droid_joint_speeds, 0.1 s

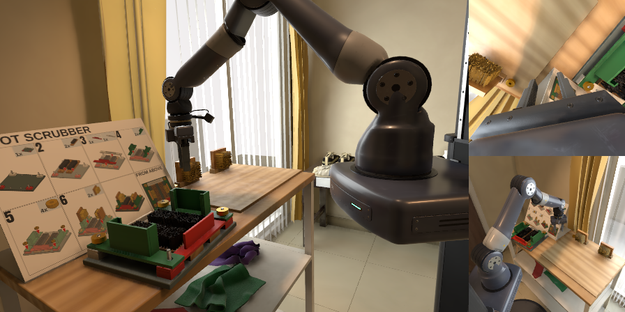R joints 30 54 68 1 58 -49, 533 -271 119, 0 1 -100, -32 95 1, 42. Torso joints 536. Base. Camera 417 587 314, -4 -98 -20, -100 5 -6

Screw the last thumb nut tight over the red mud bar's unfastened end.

[0.15, 0.12, -0.19, -0.06, 0.01, -0.85, 0.61, 0.000, 0.000, 0.000, 0.00]
